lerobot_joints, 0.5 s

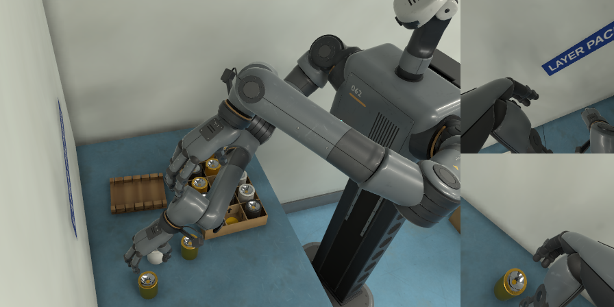R joints 40 14 -39 66 5 -66 56, 705 -97 137, 1 0 -100, 98 -19 1, 62, tips 17 7 124, 27 86 125, 6 86 125, -13 40 66. L joints 101 42 -64 74 -107 87 -127, 620 -23 534, 0 0 -100, -100 0 0, 96, tips 17 13 122, 29 -106 123, 6 -107 125, -18 -107 121. Torso joints 786. Base. Camera 927 471 1186, -43 -55 -71, -84 53 9
{"right_j1.pos": 40.0, "right_j2.pos": 13.7, "right_j3.pos": -38.9, "right_j4.pos": 66.1, "right_j5.pos": 4.8, "right_j6.pos": -66.2, "right_j7.pos": 55.9, "right_grip.pos": 65, "right_thumb_x.pos": 16.6, "right_thumb_y.pos": 7.4, "right_thumb_z.pos": 123.7, "right_index_x.pos": 27.1, "right_index_y.pos": 85.6, "right_index_z.pos": 125.1, "right_middle_x.pos": 5.6, "right_middle_y.pos": 86.1, "right_middle_z.pos": 124.9, "right_ring_x.pos": -13.1, "right_ring_y.pos": 40.0, "right_ring_z.pos": 66.2, "left_j1.pos": 101.2, "left_j2.pos": 42.0, "left_j3.pos": -63.6, "left_j4.pos": 74.3, "left_j5.pos": -107.4, "left_j6.pos": 86.7, "left_j7.pos": -126.9, "left_grip.pos": 100, "left_thumb_x.pos": 16.9, "left_thumb_y.pos": 12.7, "left_thumb_z.pos": 122.0, "left_index_x.pos": 29.1, "left_index_y.pos": -106.0, "left_index_z.pos": 123.5, "left_middle_x.pos": 5.6, "left_middle_y.pos": -106.9, "left_middle_z.pos": 124.6, "left_ring_x.pos": -18.0, "left_ring_y.pos": -107.0, "left_ring_z.pos": 121.0, "t1.pos": 785.6, "forward.pos": 0.0, "left.pos": 0.0, "turn_left.pos": 0.0}

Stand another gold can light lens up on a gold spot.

{"right_j1.pos": 40.1, "right_j2.pos": 13.6, "right_j3.pos": -39.0, "right_j4.pos": 66.0, "right_j5.pos": 4.8, "right_j6.pos": -66.2, "right_j7.pos": 56.0, "right_grip.pos": 65, "right_thumb_x.pos": 16.7, "right_thumb_y.pos": 7.5, "right_thumb_z.pos": 123.7, "right_index_x.pos": 27.5, "right_index_y.pos": 85.8, "right_index_z.pos": 125.1, "right_middle_x.pos": 5.6, "right_middle_y.pos": 86.1, "right_middle_z.pos": 124.9, "right_ring_x.pos": -13.3, "right_ring_y.pos": 40.2, "right_ring_z.pos": 65.6, "left_j1.pos": 101.1, "left_j2.pos": 42.1, "left_j3.pos": -63.6, "left_j4.pos": 74.2, "left_j5.pos": -107.3, "left_j6.pos": 86.7, "left_j7.pos": -127.1, "left_grip.pos": 100, "left_thumb_x.pos": 16.8, "left_thumb_y.pos": 12.6, "left_thumb_z.pos": 122.0, "left_index_x.pos": 29.1, "left_index_y.pos": -106.0, "left_index_z.pos": 123.5, "left_middle_x.pos": 5.6, "left_middle_y.pos": -106.9, "left_middle_z.pos": 124.6, "left_ring_x.pos": -18.0, "left_ring_y.pos": -107.0, "left_ring_z.pos": 121.0, "t1.pos": 785.6, "forward.pos": 0.2, "left.pos": 0.0, "turn_left.pos": 0.1}
